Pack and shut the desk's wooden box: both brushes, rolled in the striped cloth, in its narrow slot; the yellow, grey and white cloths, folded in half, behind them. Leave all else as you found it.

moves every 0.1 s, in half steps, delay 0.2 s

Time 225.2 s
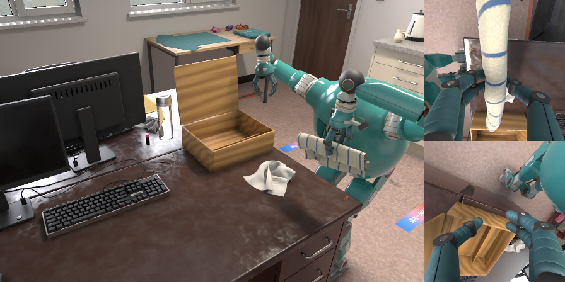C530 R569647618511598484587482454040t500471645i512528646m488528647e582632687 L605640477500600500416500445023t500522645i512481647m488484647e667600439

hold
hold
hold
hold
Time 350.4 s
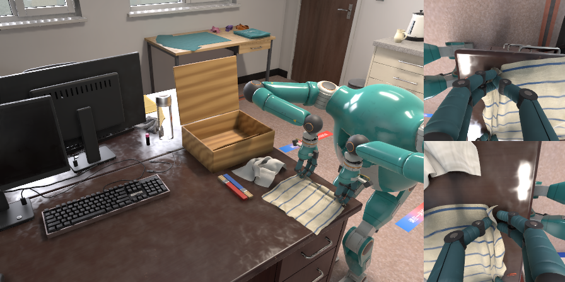C530 R598697521501600501584499555015t500484645i512515646m488515646e548628575 L625696480499600500417499444000t500505645i512496646m488497646e657621415

hold
hold
R500490500
R500478500
R496466499
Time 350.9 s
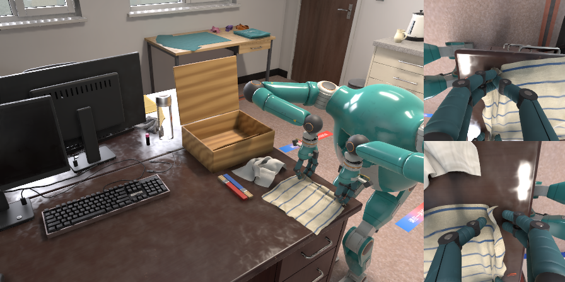C530 R598697521501600501584499555027t500478646i512521647m488521647e548628575 L625696480499600500417499444000t500505645i512496646m488497646e657621415

R494456499t500499500i500501500m500501500
R489454498
R481456496t500497500i500503500m500503500
R470462493t500497500m500503500
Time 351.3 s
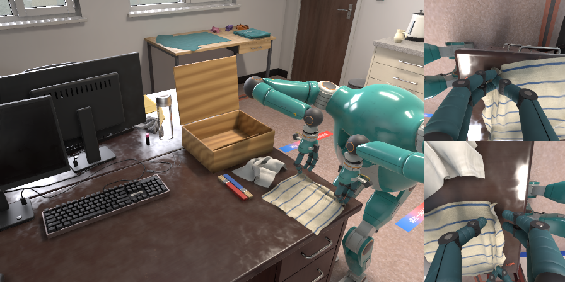C530 R597688521501600500584499555027t500477646i512522647m488522647e549624576 L625696480499600500417499444000t500505645i512496646m488497646e657621415

R459464491t500496500i500503500m500504500
R448466487t500497500i500503500
R439468485t500497500i500504500m500503500e503484522
R433472486t500496500i500504500m500504500
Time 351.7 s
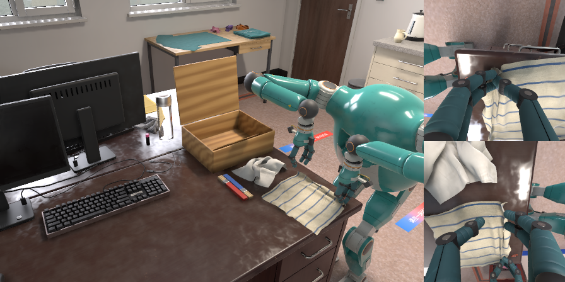C530 R590680519501600500584499555034t500474646i512525647m488525647e549620580 L625696480499600500417499444000t500505645i512496646m488497646e657621415

R431476485i500504500
R429482485t500496500i500504500m500504500
R431486485t500497500m500503500
R433490485t500496500i500504500m500504500
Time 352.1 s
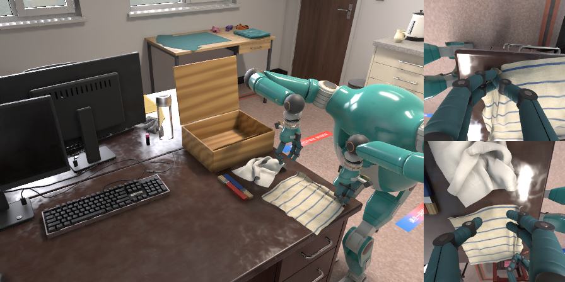C530 R575674516501600501584499555042t500470646i512529647m488529647e549618585 L625696481499600500417499444000t500505645i512496646m488497646e657621415

R435496484m500504500
R437502486t500497500i500503500e500500492
R436506488500500502500t500497500i500503500m500503500
R435510486
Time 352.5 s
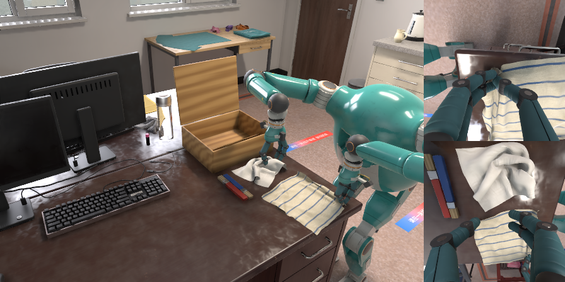C530 R560672512501600501584499555050t500466646i512533647m488533647e549619585 L625696481499600500417499444000t500505645i512496646m488497646e657621415

R435516486t500498500i500503500m500502500
R435520486m500502500
R437520486t500498500i500502500m500503500
R442522487t500498500m500502500
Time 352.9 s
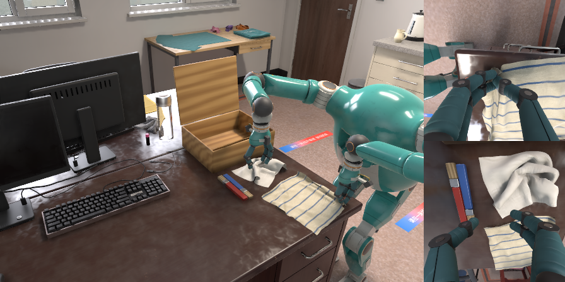C530 R546675510501600501584499555055t500463646i512536647m488535647e549621583 L625696480499600500417499444000t500505645i512496646m488497646e657621415

R446526488t500498500i500502500m500502500
R454530486e500512482
R460536487e499514480
R470538486e500516482 Le498496502
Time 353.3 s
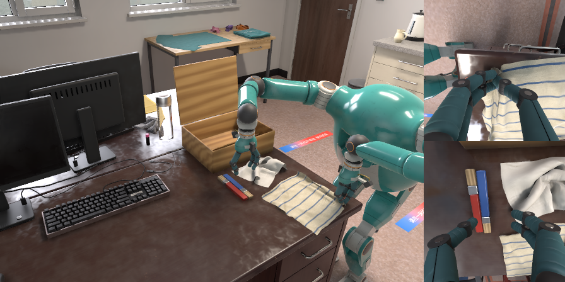C530 R533680506501600501584499555059t500461646i512537647m488537647e548625579 L625696481499600500417499444000t500505645i512496646m488497646e657621415

R477540491
R484532491
R491526496
R495510497
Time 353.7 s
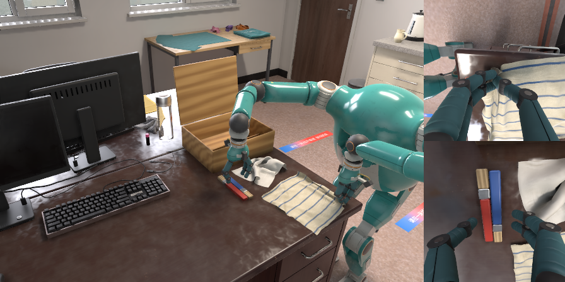C530 R527688504501600501584499555060t500461646i512538647m488538647e548628574 L625696481499600500417499444000t500505645i512496646m488497646e657620415

hold
R500500500
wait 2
R500502500
R500506500
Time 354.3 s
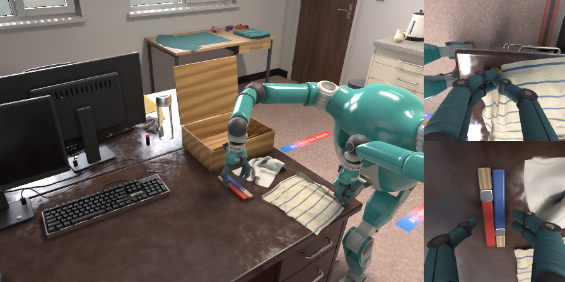C530 R526691503500600501584499555060t500461646i512538647m488538647e548630573 L625696481499600500417499444000t500505645i512496646m488497646e657621415

R502510500
R502514500
R500514500
R500514500
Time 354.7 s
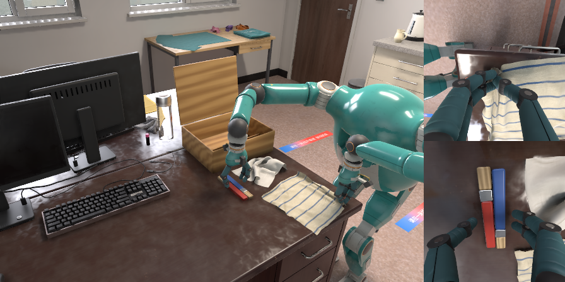C530 R526692503500600500584499555060t500461646i512538647m488538647e548631573 L625696480499600500417499444000t500505645i512496646m488497646e657621415

R500516500
R500516500
R500510500
R500506500
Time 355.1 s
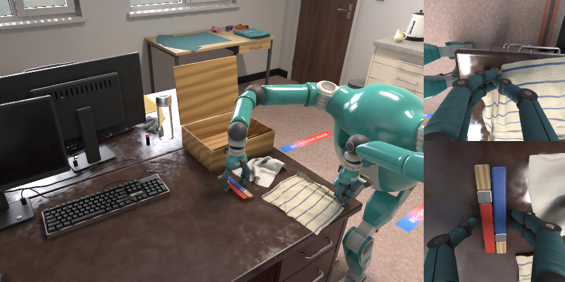C530 R526696503501600501584499555060t500461646i512538647m488538647e548632573 L625696480499600500417499444000t500505645i512496646m488497646e657621415

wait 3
R500502500
R500504500
R500504500
R500500500
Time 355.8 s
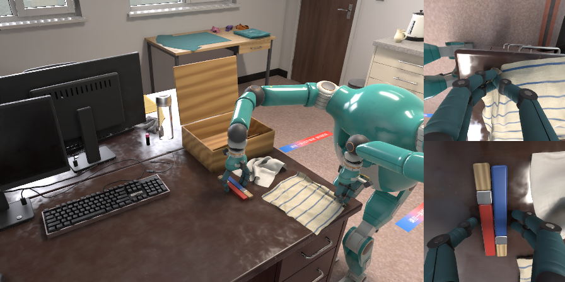C530 R526697503500600501584499555060t500461646i512538647m488538647e548633573 L625696481499600500417499444000t500505645i512496646m488497646e657621415

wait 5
Rt500508500i500492500m500492500
Rt500512500i500488500m500488500
Rt500512500i500488500m500488500
Rt500504500i500496500m500497500
Rt500505498i500498499m500498499
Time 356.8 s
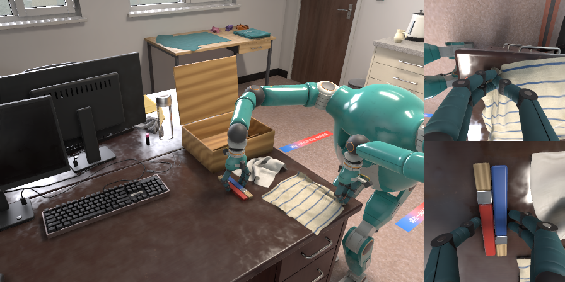C530 R526697503500600501584499555045t500469646i512531647m488531647e548633573 L625696481499600500417499444000t500505645i512496646m488497646e657621415

Rt500510497i500494498m500494498
Rt500513496i500491497m500490497
hold
R502500500t500513497i500489498m500489498
Ri500490498
R500500500
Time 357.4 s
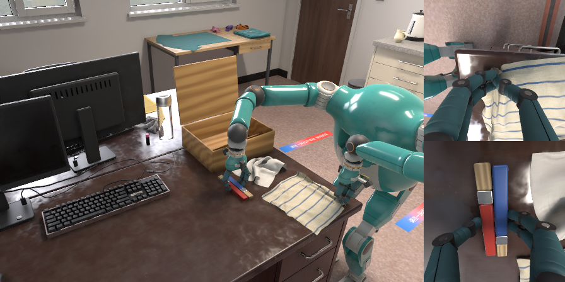C530 R526697503500600501584499555042t500470645i512530646m488530646e548633573 L625696480499600500417499444000t500505645i512496646m488497646e657621415

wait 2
R500498500
R500492500
R502482500
R505472497
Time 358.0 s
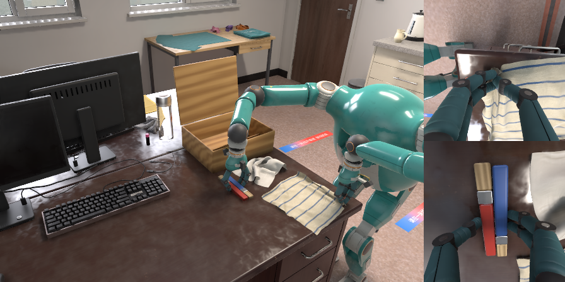C530 R526697503500600501584499555042t500470645i512529646m488529646e548633573 L625696480499600500417499444000t500505645i512496646m488497646e657621415

R505472497
hold
hold
hold
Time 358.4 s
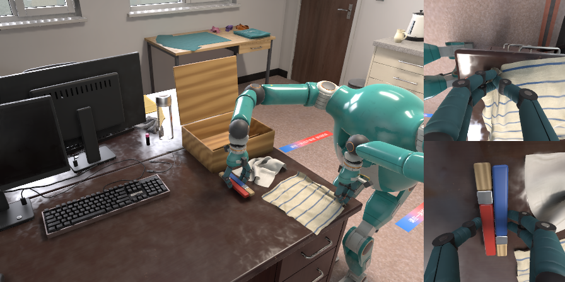C530 R527692503500600500584499555042t500470645i512529646m488529646e548631573 L625696480499600500417499444000t500505645i512496646m488497646e657621415

R500500500
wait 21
R502498500
R507496494
R512492489
